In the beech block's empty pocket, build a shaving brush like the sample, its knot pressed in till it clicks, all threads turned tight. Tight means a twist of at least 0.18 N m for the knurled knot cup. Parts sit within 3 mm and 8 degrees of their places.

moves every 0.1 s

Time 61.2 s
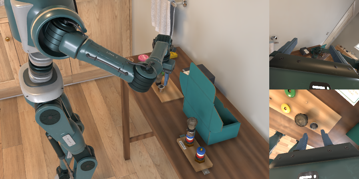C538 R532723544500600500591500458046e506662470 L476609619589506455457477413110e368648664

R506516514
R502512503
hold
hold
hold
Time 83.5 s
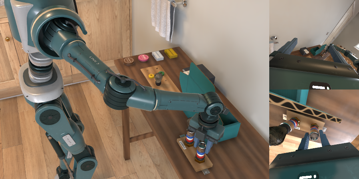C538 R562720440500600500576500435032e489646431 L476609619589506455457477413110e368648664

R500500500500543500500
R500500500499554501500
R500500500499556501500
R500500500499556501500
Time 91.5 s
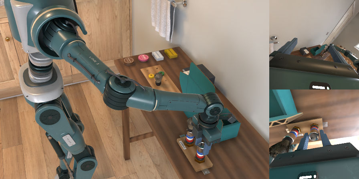C538 R562720440500600500548500412039e489646431 L476609619589506455457477413110e368648664

R500500500500447499500
R500501500500466499500
R500500500500490500461
R500500500500520501500
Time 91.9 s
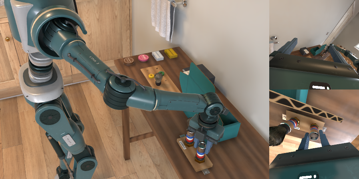C538 R562720439500600500576500435032e489646431 L476609619589506455457477413110e368648664

R500500501500543501500
R500500500499554501500
R500500500499556501500
R500500500499556501500
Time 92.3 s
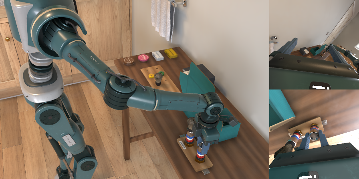C538 R562720440500600500511500401031e489646431 L476609619589506455457477413110e368648664

R500500500499553500500
R500500500500535500500
R500500500500510500510
R500500500500480500508
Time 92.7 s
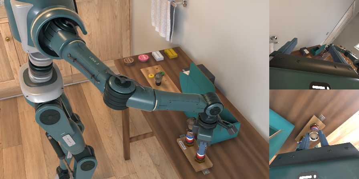C538 R562720440500600500475500403031e489647431 L476609619589506455457477413110e368648664

R500500500500457500500
R500500500501446499500
R500500500501444499500
R500500500501443499500
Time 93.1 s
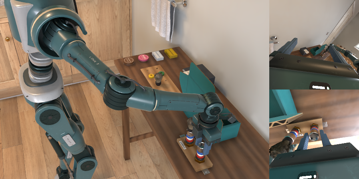C538 R562720440500600500548500412039e489647431 L476609619589506455457477413110e368648664

R500500500501447500500
R500500500500466500500
R500500500500490500461
R500500500500520500500
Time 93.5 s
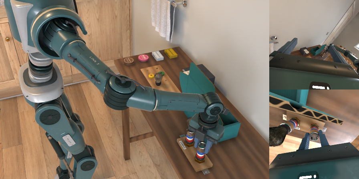C538 R562720440500600500578500437032e489647431 L476609619589506455457477413110e368648664

R500500499500543500500
R500501500499554501500
R500501500499556501500e501497500
R500501500499557501500
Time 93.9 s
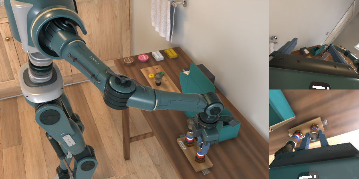C538 R562720440500600500521500402031e489646431 L476609619589506455457477413110e368648664

R499501499499553501500
R499501499499534501500
hold
R499500500500502501500
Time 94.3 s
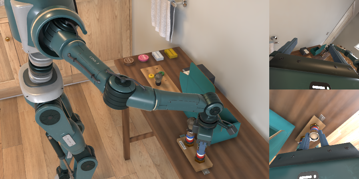C538 R562720440501600500471500404031e489646431 L476609619589506455457477413110e368648664

hold
R500500500500497501510
R500500500500478500508
R500500500500457500500
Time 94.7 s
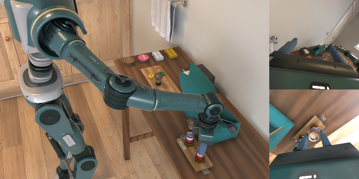C538 R562720440500600500490500400039e489646431 L476609619589506455457477413110e368648664

R500500500501446499500
R500500500501444499500
R500500500501444499500
R500500500500447499500
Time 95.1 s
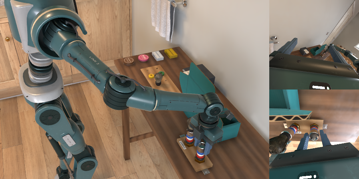C538 R562720439500600500564500423039e489646431 L476609619589506455457477413110e368648664

R500500500500466500500
R500500500500490500461
R500500501500520500500
R500500500500543501500
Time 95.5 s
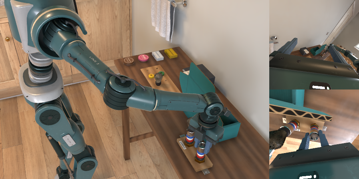C538 R562720440500600500571500429031e489646431 L476609619589506455457477413110e368648664

R500500500500554501500
R500500500499556501500
R500500500499556501500
R500500500499553501500
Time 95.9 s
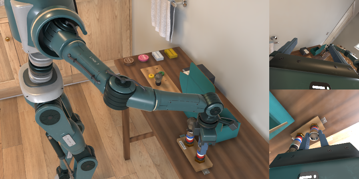C538 R562720440500600500500500400031e489647431 L476609619589506455457477413110e368648664

R500500500500534501500
R500500500500510500510
R499500500500480500508
R499500500500457500500
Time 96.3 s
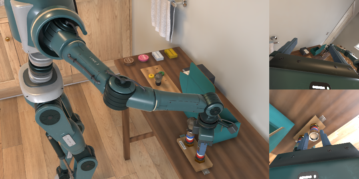C538 R562720440500600500490500400039e489647431 L476609619589506455457477413110e368648664

R500500500501446499500
R501500500501444499500
R500500500501444499500
R500500500501447499500
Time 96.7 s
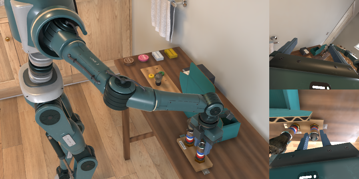C538 R562720440500600500564500423039e489647431 L476609619589506455457477413110e368648664

R500500500500466499500
R500500500500490500461
R500501500500520501500e501496501
R500500500500543501500
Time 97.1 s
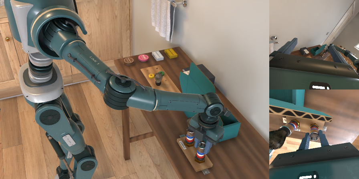C538 R562720440500600500565500424031e489646431 L476609619589506455457477413110e368648664

R500500500499555501500
R500500500499556501500
R500500500499556501500
R500500500499553501500
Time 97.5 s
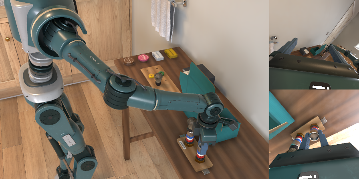C538 R562720440500600500491500400031e489646431 L476609619589506455457477413110e368648664

R499500500499535501500
R499500500500510500510
R499500500500480500508
R500500500501457500500
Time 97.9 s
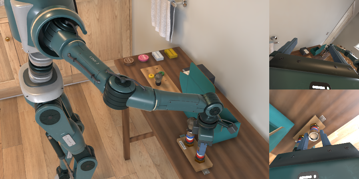C538 R562720440500600500490500400039e489646431 L476609619589506455457477413110e368648664

R501500500501446500500
R500500500501444499500
R500500500501444499500
R500500500500448499500
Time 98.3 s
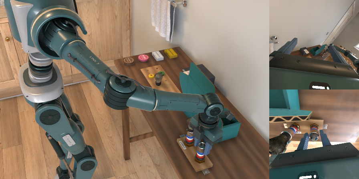C538 R562721439500600500564500423039e489646431 L476609619589506455457477413110e368648664

R500500500500466499500
R500500500500490500461
R500500500500520501500
R500500501500543501500
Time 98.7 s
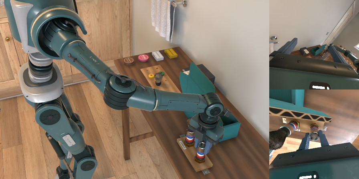C538 R562721440500600500564500423031e489646431 L476609619589506455457477413110e368648664

R500500500499554500500
R500500500499556501500
R500500500499556501500
R500500500500553501500
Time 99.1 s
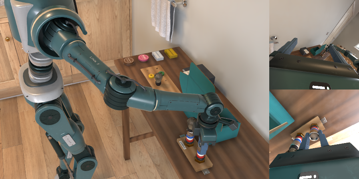C538 R562721440500600500491500400031e489647432 L476609619589506455457477413110e368648664

R500500500500534500500
R500500500500511500510
R500500500500480500508
R500500500500457500500
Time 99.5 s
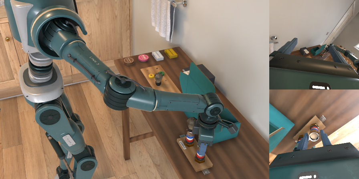C538 R562721440500600500490500400039e489647431 L476609619589506455457477413110e368648664

R500500500501446499500
R500500500501444499500
R500500499501444499500
R500500500500447499500
